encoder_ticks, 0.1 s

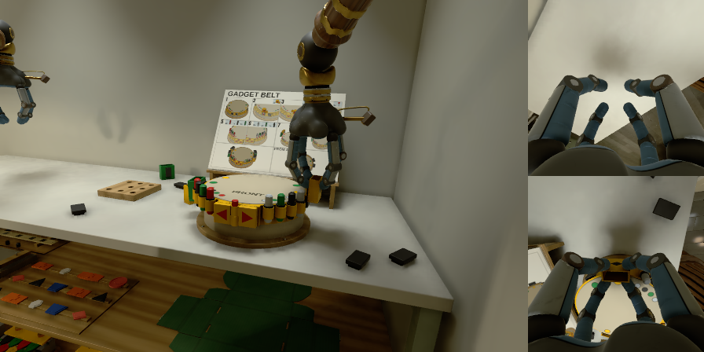R joints 85 78 -122 103 61 -60 -97, 522 -558 136, 9 -7 -99, -61 79 -11, 37, tips 0 -28 177, 29 0 177, 1 28 177, -28 0 177. L joints 12 27 20 90 -10 -116 56, 640 517 216, 0 0 -100, 0 -100 0, 50, tips 0 35 179, 34 0 178, 0 -35 179, -35 0 179. Torso joints 612. Base. Camera -138 -578 303, 95 21 -25, 23 -97 4
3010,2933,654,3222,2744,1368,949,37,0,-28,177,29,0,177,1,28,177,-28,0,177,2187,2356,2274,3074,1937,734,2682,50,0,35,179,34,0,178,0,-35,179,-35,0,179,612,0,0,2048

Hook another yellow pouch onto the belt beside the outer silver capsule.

3008,2928,651,3218,2739,1371,950,22,0,-24,175,23,2,175,3,21,174,-22,-3,175,2187,2356,2274,3074,1937,734,2682,50,0,35,179,35,0,178,0,-35,178,-35,0,178,612,0,0,2048
